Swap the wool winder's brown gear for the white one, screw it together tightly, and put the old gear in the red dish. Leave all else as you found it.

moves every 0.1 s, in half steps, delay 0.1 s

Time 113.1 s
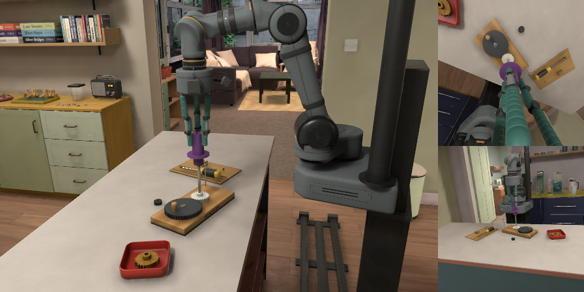C519 R481578486500600500413500550030e540501478

R500534500
R500550500
R500564500
R500568500
R500562500
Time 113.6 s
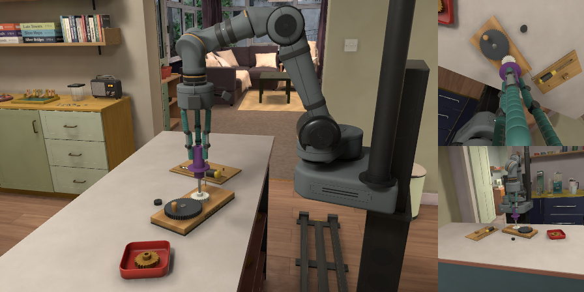C519 R481590486501600500413500550030e538502478

R498546501
R499532503
R501524502
R499520503
hold
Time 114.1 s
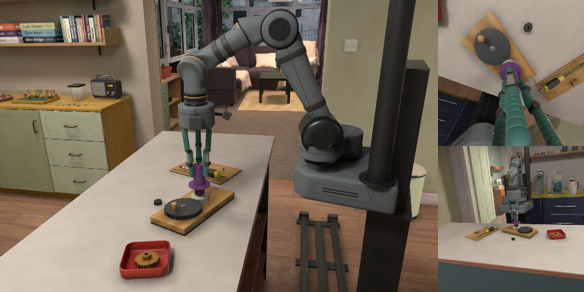C519 R481602486500600500413500550030e535504478

R499502503
hold
hold
R501502502500500500516
hold
R500500500
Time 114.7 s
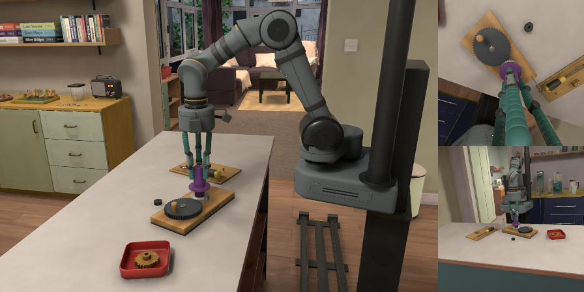C519 R481603486500600500413500550033e535504478

hold
hold
hold
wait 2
R500488500
R500474500
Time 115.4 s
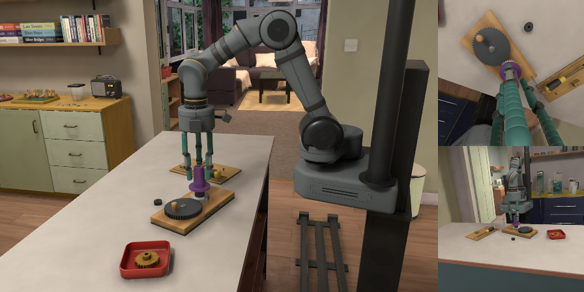C519 R481603486500600500413500550046e535504478

R500452500
R498438501500500500493
R490438502e506498500
R477450502
R459470505499494498500
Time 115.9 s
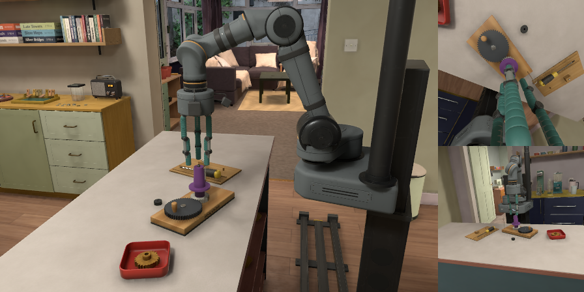C519 R480591487500600500413499550041e538502478

R439490509500490500500
R429514510500490500500
R431532510500490500500
R437556509500488500500
R443574509501486502500
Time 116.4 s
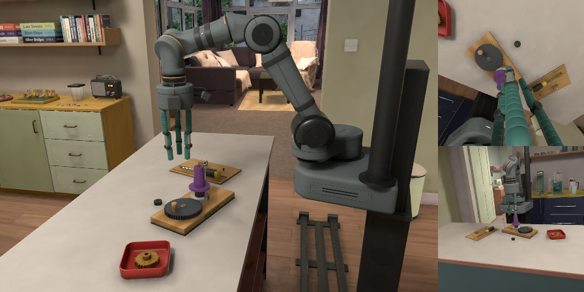C519 R465590489501600501410500543039e524507482

R447586508499486503500
R446588506499488503500
R454582507499488503500
R462572506501490502500e460544503
R479554502501492502500e478532498
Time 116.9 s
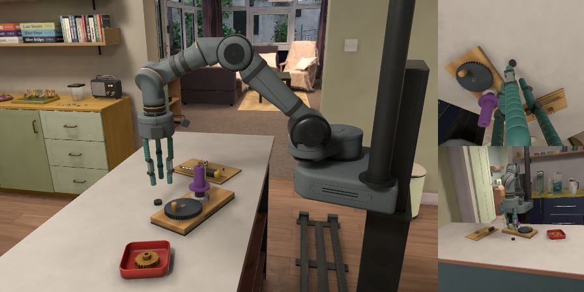C519 R452611491501600500405501532039e507519485

R493534498e492518497
R498516501499498503500
hold
hold
hold
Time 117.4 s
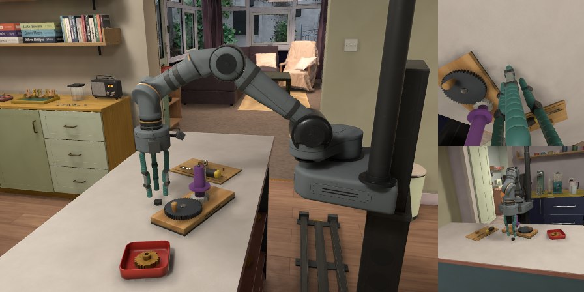C519 R449619492500600500404500528039e504524485

hold
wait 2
R500508500
R499518498
R499528498
R499532498499498498500
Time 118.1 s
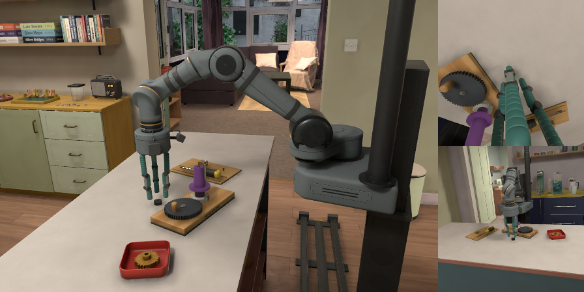C519 R449622491500600500404500528039e503524485

R498528501
R498520501
hold
hold
hold
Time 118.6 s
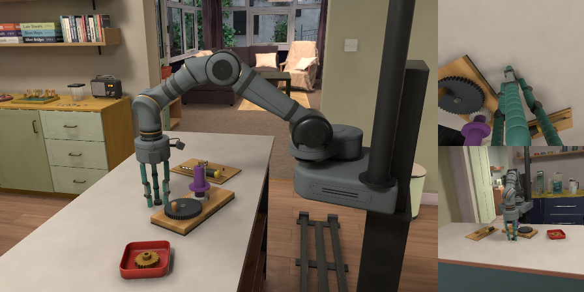C519 R449627491501600500404501528039e501527485

R500500500500500500461
hold
hold
hold
hold
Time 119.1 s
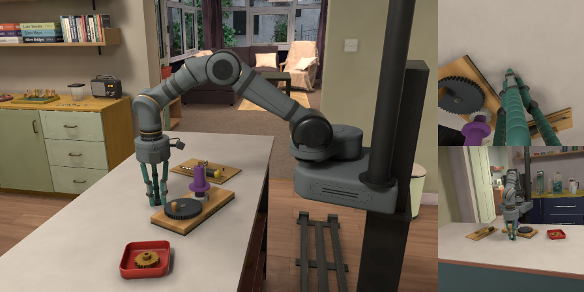C519 R449627491501600500404501528024e501527485

hold
hold
hold
hold
hold
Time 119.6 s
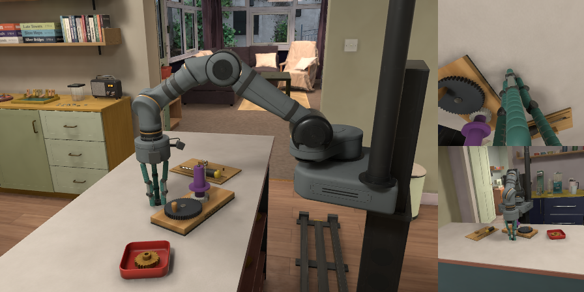C519 R449627491501600500404501528023e501527485

R500488500
R502472499
R506446500
R514424499500502500500
R528410495500504500500
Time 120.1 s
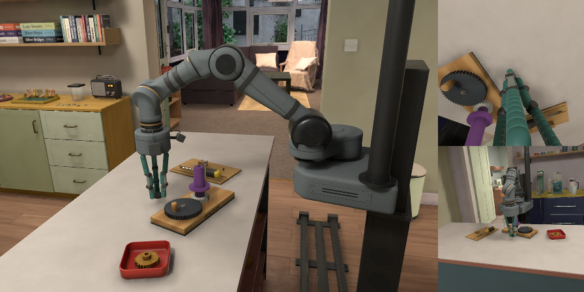C519 R449619491500600500404500528023e503524485

R543408494501506497500
R553408492501506497500
R557410491499508498500
R559420492499508498500
R564436492501506497500e559470486
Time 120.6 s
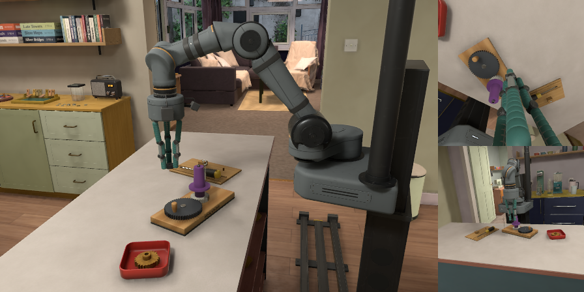C519 R461594489499600500406499533023e518510483

R572460491501506497500e564474482
R577482487501506497500e568474482
R567504491501504497500e554482485
R547520495500504496500e536490488
R526528496499504498500
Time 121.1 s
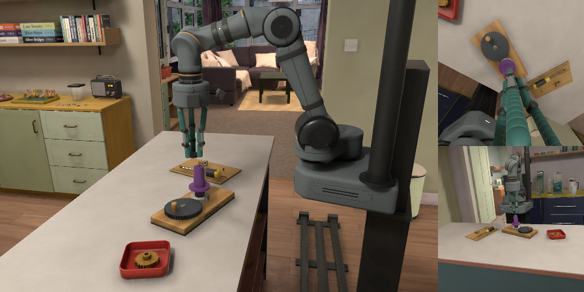C519 R479587486500600500407500538023e536502479

R510526498
R504516499
hold
hold
hold
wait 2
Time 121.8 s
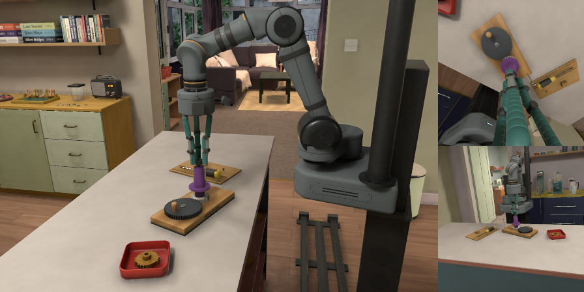C519 R482592486500600500408500539023e538502478

hold
R499504503
R497506503
hold
hold
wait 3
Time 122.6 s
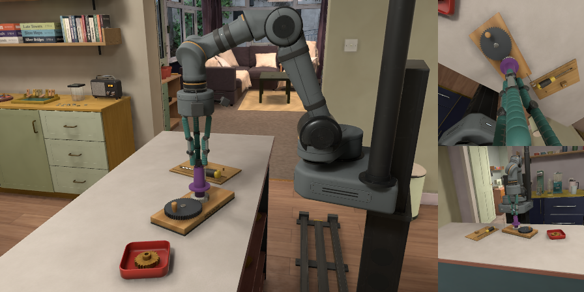C519 R481592486500600500408500539023e538502478

R502502499500496500500
R502502499500492500500
R499504498500486500500
R499504498500480500500
R500506500500478500500
R500506500500478500500
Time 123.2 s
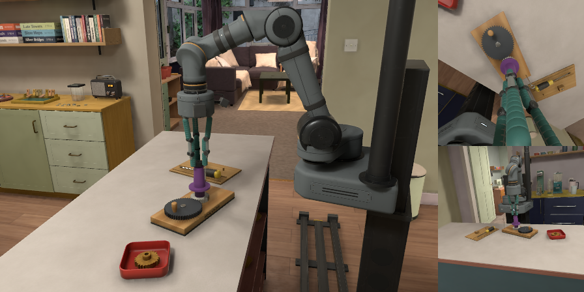C519 R481593486500600500404500529023e538502478

R500504500499482498500
R500502500500486500500
hold
R502500499500498500500
hold
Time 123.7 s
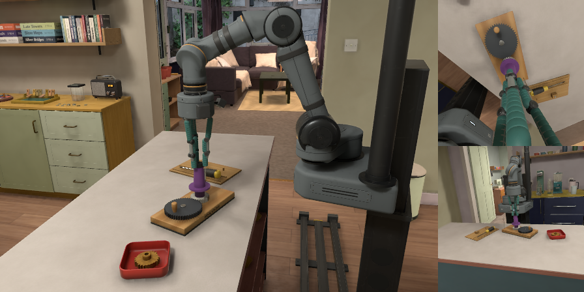C519 R481594486500600500401500515023e538502478

hold
R500500500500500500510
hold
hold
hold
hold
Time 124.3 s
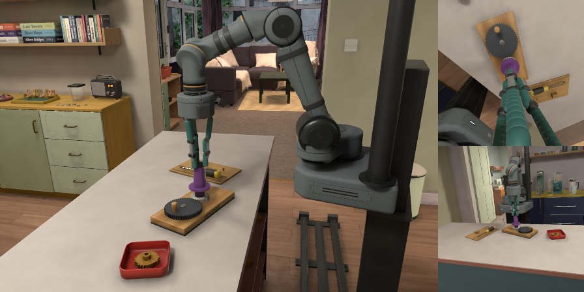C519 R481594486501600500401501515024e537502478

hold
hold
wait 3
R500488500
R498474501
R500460506
